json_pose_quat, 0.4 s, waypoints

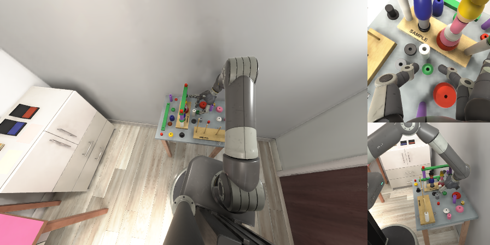R 576 236 62, -33 41 -85, 78 63 0, 47, tips 0 -36 175, 30 125 157, 0 34 178, -30 125 157. Camera 2 177 871, 46 15 -88, 31 -95 0
{"arm": {"position": [0.576, 0.236, 0.062], "rotation": [0.247, -0.414, -0.868, -0.119], "gripper": 0.047, "thumb": [0.000, -0.036, 0.175], "index": [0.030, 0.125, 0.157], "middle": [0.000, 0.034, 0.178], "ring": [-0.030, 0.125, 0.157]}}

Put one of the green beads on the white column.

{"arm": {"position": [0.577, 0.234, 0.033], "gripper": 0.043, "thumb": [0.000, -0.033, 0.175], "index": [0.030, 0.126, 0.157], "middle": [0.000, 0.030, 0.178]}}
